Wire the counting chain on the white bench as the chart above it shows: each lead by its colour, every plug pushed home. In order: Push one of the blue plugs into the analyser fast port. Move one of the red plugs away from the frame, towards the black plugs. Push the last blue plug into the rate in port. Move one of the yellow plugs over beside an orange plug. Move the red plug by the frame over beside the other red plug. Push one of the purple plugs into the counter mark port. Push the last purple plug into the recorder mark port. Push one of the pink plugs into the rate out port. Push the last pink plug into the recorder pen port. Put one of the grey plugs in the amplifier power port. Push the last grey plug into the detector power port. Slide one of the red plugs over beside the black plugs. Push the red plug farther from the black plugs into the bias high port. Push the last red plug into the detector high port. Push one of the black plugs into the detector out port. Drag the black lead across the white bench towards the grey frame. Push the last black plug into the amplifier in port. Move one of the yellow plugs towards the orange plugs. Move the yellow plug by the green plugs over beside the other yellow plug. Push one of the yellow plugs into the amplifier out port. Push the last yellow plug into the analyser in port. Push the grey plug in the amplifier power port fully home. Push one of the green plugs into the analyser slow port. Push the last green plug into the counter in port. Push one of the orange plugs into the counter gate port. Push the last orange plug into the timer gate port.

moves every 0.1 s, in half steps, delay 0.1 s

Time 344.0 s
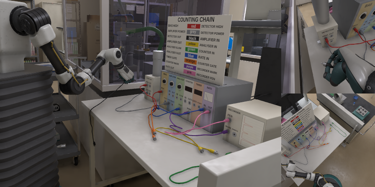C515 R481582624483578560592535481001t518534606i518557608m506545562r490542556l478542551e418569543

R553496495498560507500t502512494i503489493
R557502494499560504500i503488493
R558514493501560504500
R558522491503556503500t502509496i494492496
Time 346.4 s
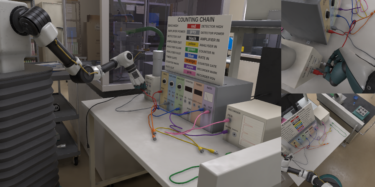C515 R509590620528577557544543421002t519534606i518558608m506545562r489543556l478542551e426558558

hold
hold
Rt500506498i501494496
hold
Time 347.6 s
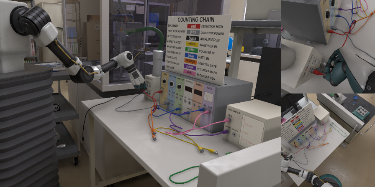C515 R509590620528577557544543421002t518534606i518558608m506545562r489543556l478542551e426558558

hold
hold
hold
hold
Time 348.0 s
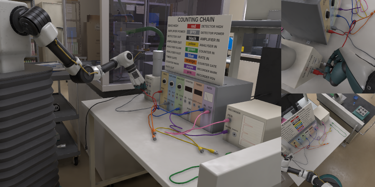C515 R509590620528577557544543421002t518534606i518558608m506545562r489543556l478542551e426558558

hold
hold
hold
hold
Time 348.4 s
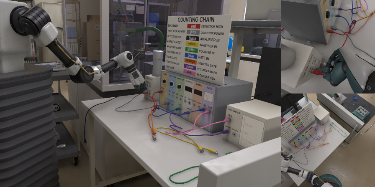C515 R509590620528577557544543421002t518534606i518558608m506545562r489543556l478542551e426558558

hold
hold
hold
hold
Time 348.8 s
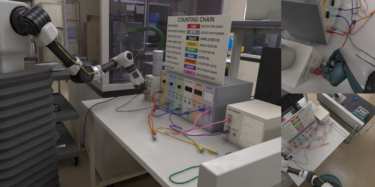C515 R509590620528577557544543421002t518534606i518558608m506545562r489543556l478542551e426558558

hold
hold
hold
hold
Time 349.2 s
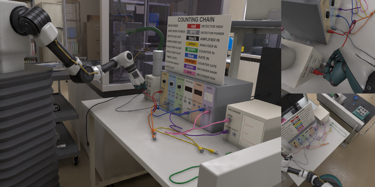C515 R509590620528577557544543421002t518534606i518558608m506545562r489543556l478542551e426558558

hold
R506502505497500503500
R514508511494498508500
R518506513494498508500
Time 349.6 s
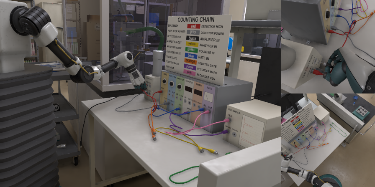C515 R509591620528577557544542421002t518534606i518558608m506545562r489543556l478542551e427558559

R515500510
R510496505
R505496503
R505494503
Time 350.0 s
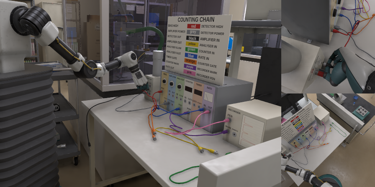C515 R513592623524580555543542420002t518534606i518558608m506545562r489543556l478542551e430553563

hold
R504492501
R504488501
R506486500
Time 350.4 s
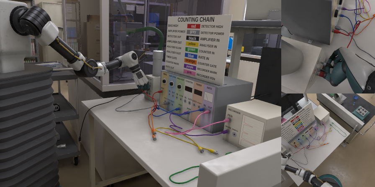C515 R514592623524580555543542420002t518534606i518558608m506545562r489543556l478542551e431552564

R506486500i501493497
R504488501t501508496i502492496
Rt502509496i502491496
Rt502510495i502490495
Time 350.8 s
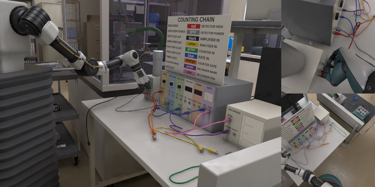C515 R515590623524580555543542420002t517534606i518558608m506545562r489543556l478542551e432550564

Rt502511495i502488494
Rt502512494i502487493
hold
hold
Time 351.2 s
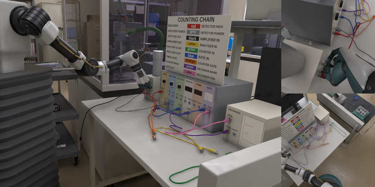C515 R515591623524580555543542420001t517535606i521558609m506545562r489543556l478542551e432550564

hold
R501494504t503514493i502485490m500500501
R504494505t504519489i503480486
R504494507
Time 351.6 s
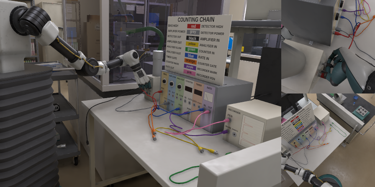C515 R515590623524580555543542420001t516535606i519558608m506545562r489543556l478542551e432550564

R507494508t505520488
R507494510i505479485
R509494510
R510494512
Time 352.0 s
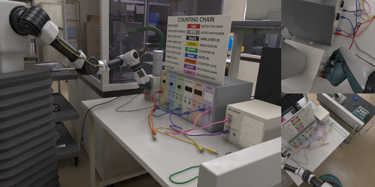C515 R516590624524580554543542420001t516536605i518558608m506545563r489543556l478542551e432549565

R510492514
R512492513
R510492514
Rt505520488i505480486
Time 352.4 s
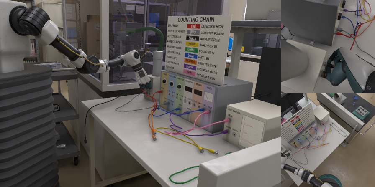C515 R517591624524580554542542420001t515536605i518558608m506545563r489543556l478542551e433547567

hold
hold
hold
hold
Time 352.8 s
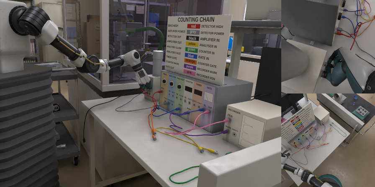C515 R517591625524580554542542419001t515536605i518558608m506545563r489543556l478542551e433547567

hold
R501492504
R496494499500500500500t504515492i504484490
R493496498t501505497i501494497
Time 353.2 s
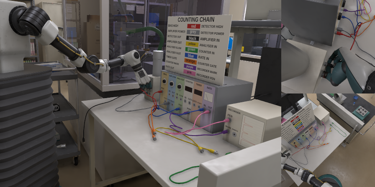C515 R517591625525580555542542420001t516536605i518558608m506545563r489543556l478542551e433547567

Rt499499500i500501500
Rt499497500i499503500
Rt499495500i499505500
Rt501492500i499507499m500499505r500498503l500499504
